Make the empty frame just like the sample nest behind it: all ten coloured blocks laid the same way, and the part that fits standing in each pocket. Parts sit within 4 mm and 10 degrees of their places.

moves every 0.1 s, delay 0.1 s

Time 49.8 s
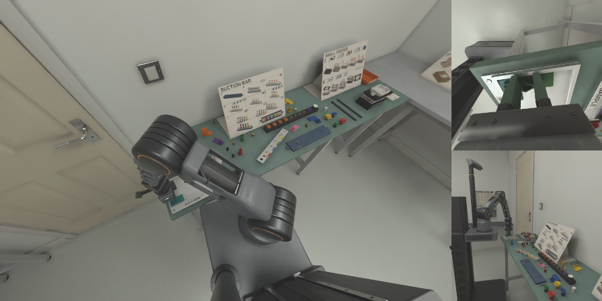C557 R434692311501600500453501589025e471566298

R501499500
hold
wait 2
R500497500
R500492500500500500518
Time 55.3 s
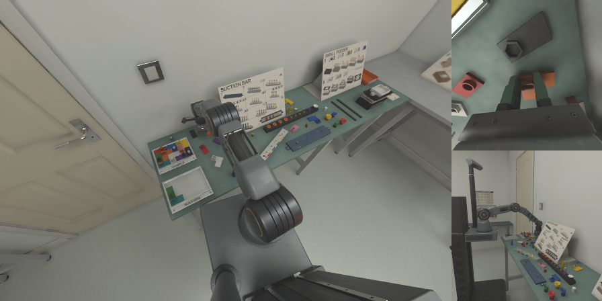C557 R466694408500600500487500599026e497597345

R500492497500501500500
R497484492500503500500
R494477484499507500500
R490474471499512500500
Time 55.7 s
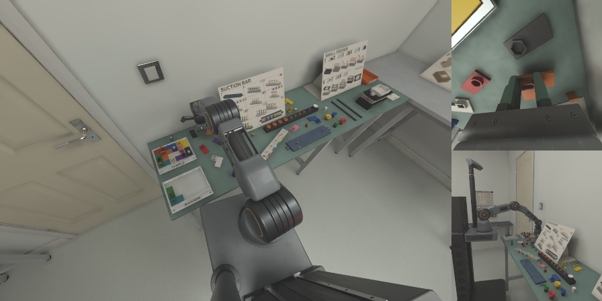C557 R465690406500600500490500600026e497593344

R487476459500517500500
R483484447500522500500
R480492439499525500500
R478497434499527500500
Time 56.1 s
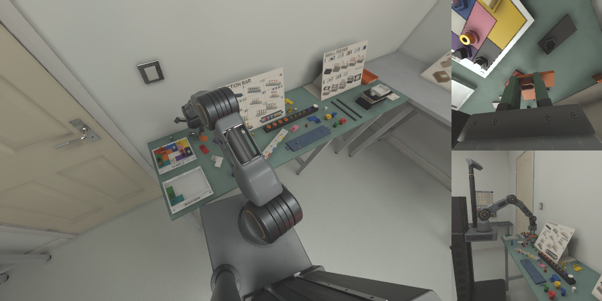C557 R459681387500600500517500598026e494577336

R478499432499528500500
R478500431499528499500
R477501432499528499500
R477503433499528500500
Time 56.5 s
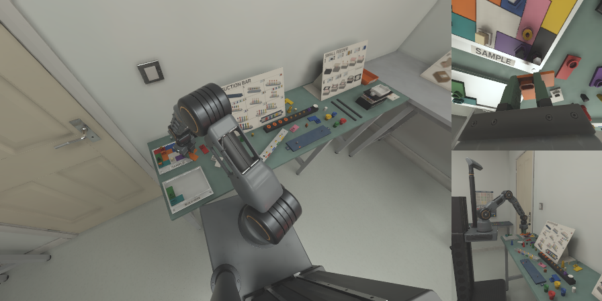C557 R450681359501600500554500584026e488566323

R478505434500527500500
R481508441500524500500
R483510450499521500500
R487510463499516501500
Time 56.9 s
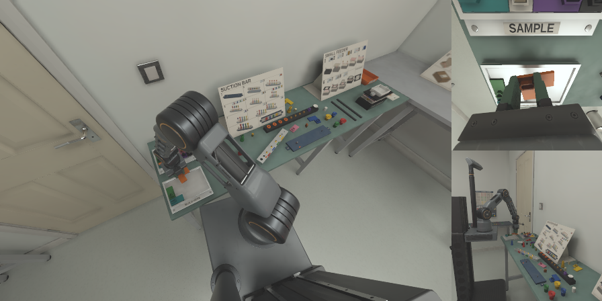C557 R442683333501600500581499558026e481562310

R491508475499511501500
R496506486499506500500
R498503494
hold
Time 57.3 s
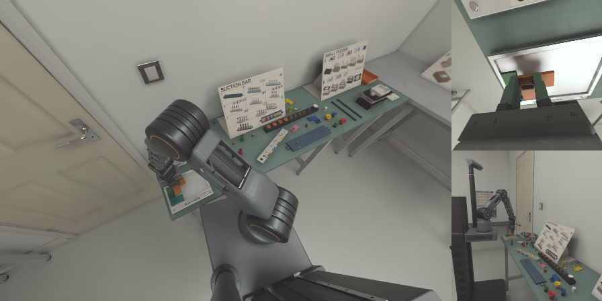C557 R439686324501600499589500546026e477563304

hold
hold
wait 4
R500504500
R499507501501500500500
